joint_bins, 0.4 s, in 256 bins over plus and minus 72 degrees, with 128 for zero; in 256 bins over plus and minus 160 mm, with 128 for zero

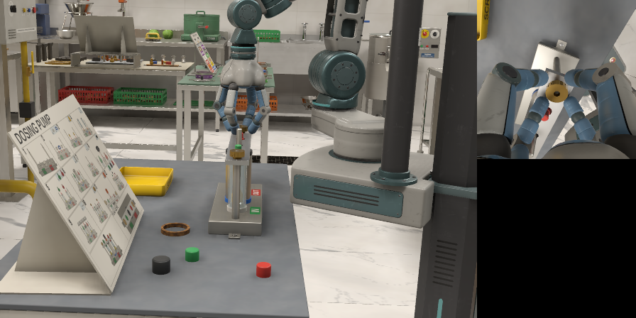R joints 42 -86 -13 136 0 57 -141, 352 52 180, 0 0 -100, -100 -8 0, 37, tips 0 -28 157, 28 0 157, 0 28 157, -29 0 157. Torso joints 593. Base. Camera -407 1343 463, 49 -84 -24, -86 -51 3

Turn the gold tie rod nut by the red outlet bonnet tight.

127 128 128 127 129 129 114 60 128 128 128 128 128 128 128 128 128 128 128 128 128 128 128 128
